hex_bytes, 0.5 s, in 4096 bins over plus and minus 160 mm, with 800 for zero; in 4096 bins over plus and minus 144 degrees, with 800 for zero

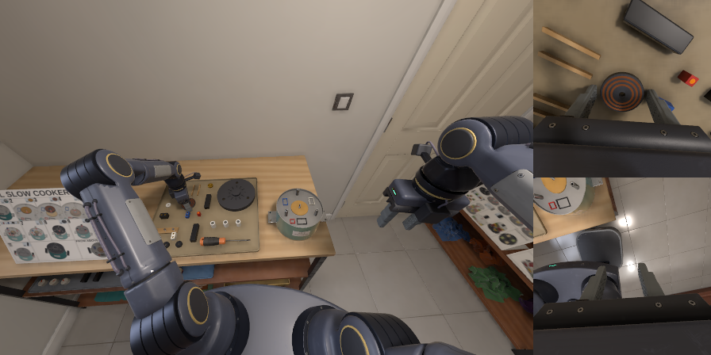R 296 370 200, 0 100 0, 99 0 -11, 48. L -380 715 491, 0 100 0, 44 0 -90, 75. Base. Camera 1593, 0 74 68, 100 0 0

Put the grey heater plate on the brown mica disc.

80080080080080080091180380780180080080088D800800800
